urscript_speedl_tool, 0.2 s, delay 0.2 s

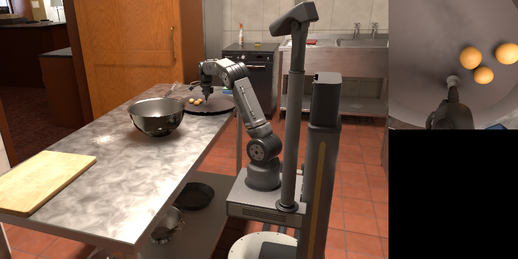R 42 565 1734, 0 100 1, -64 -1 77, 0. Base. Camera 580, -2 38 92, 100 5 0

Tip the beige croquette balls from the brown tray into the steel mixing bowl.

speedl(in_tool([-0.002, 0.002, 0.024, 0.00, 0.00, 0.00]), a=5)
rq_move(255)
set_base([0.000, 0.000, 0.00])
